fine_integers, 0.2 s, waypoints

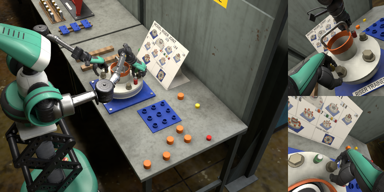R 649 7 956, -11 5 -99, 94 -32 -12, 25, tips 14 19 124, 15 75 125, 6 43 73, -10 40 64, -22 40 58. L 456 140 962, 12 -6 -99, -99 -1 -12, 25, tips 15 -19 124, 16 -74 125, 6 -43 74, -10 -40 66, -21 -39 60. Base. Camera -23 -1310 2220, 34 63 -70, 88 -48 -1
64925,742,95600,-24667,-17658,916,2481,1439,1926,12402,1495,7472,12520,616,4341,7340,-977,4031,6433,-2188,3972,5790,45636,13964,96184,-21934,21869,-1964,2465,1531,-1919,12430,1561,-7423,12547,637,-4346,7433,-988,-4047,6588,-2146,-3880,5960,0,0,0

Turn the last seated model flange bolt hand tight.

66700,-286,95640,-24610,-17619,989,2499,1410,1977,12399,1489,7440,12520,568,4376,7393,-979,4051,6570,-2158,3964,5837,43509,14338,96183,-21914,21882,-1995,2500,1536,-1904,12429,1554,-7405,12552,634,-4365,7407,-989,-4044,6542,-2124,-3875,5966,-28,0,0
